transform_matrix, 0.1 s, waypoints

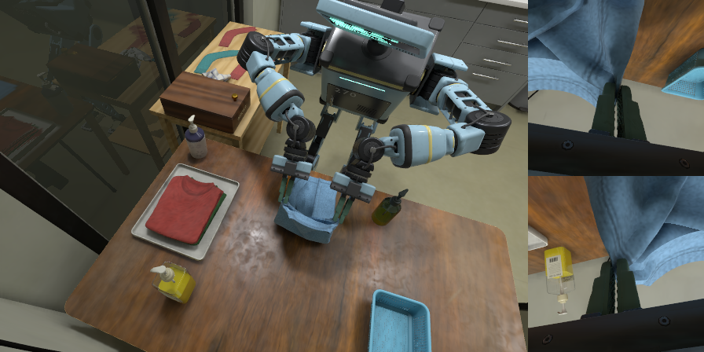R 717 -81 191, 73 12 -67, -13 99 4, 5. L 704 86 190, 74 1 -67, -4 100 -4, 5. Base. Camera 1104 12 871, -53 -22 -82, -43 90 4
right matrix: -0.672 -0.127 0.730 0.717 -0.059 0.991 0.118 -0.081 -0.738 0.036 -0.674 0.191; gripper: 0.005
left matrix: -0.666 -0.045 0.745 0.704 -0.061 0.998 0.005 0.086 -0.744 -0.042 -0.667 0.190; gripper: 0.005
base: 0.000 0.000 0.000

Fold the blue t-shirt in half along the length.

right matrix: -0.605 -0.138 0.784 0.678 -0.057 0.990 0.131 -0.083 -0.794 0.034 -0.607 0.194; gripper: 0.007
left matrix: -0.601 -0.050 0.798 0.663 -0.058 0.998 0.018 0.082 -0.797 -0.035 -0.603 0.194; gripper: 0.007
